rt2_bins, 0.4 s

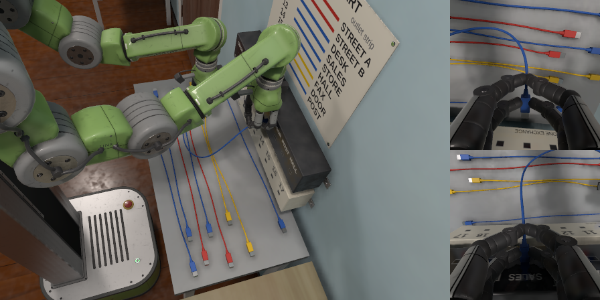R 552 -62 238, 0 0 -100, 2 100 0, 0, tips 18 -5 146, 18 4 147, -18 11 146, -18 -12 146. L 465 129 123, 0 -1 -100, -7 100 -1, 0, tips 18 5 146, 18 -4 147, -18 -10 145, -18 13 145. Base. Camera 253 -530 925, 23 49 -84, 95 -29 10

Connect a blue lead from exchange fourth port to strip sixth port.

0 128 128 130 128 128 128 255 128 101 142 128 161 153 128 158 151 128 100 149 128 128 128 128 128 128 255 128 128 128 128 128 128 128 128 128 128 128 128 128 128 128
